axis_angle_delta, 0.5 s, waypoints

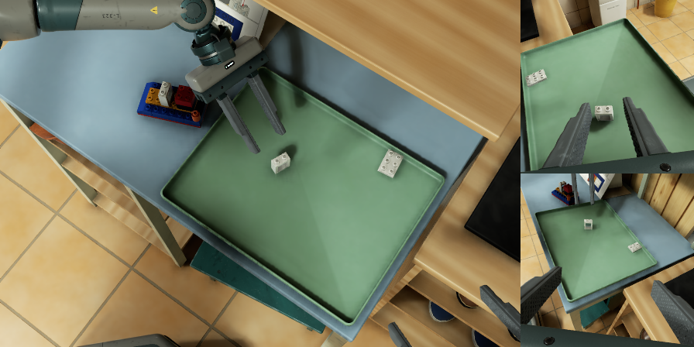R 529 -356 243, 41 64 -65, 84 -54 0, 128. L 651 32 106, -20 -69 -70, -96 27 1, 46. Camera 293 -240 1140, 27 22 -94, 59 -81 -2

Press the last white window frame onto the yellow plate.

right position: 0.0 0.0 0.0; rotation: 0.32 -0.83 0.45 0.1
left position: 0.2 -3.2 -3.3; rotation: -0.18 -0.02 -0.98 7.5
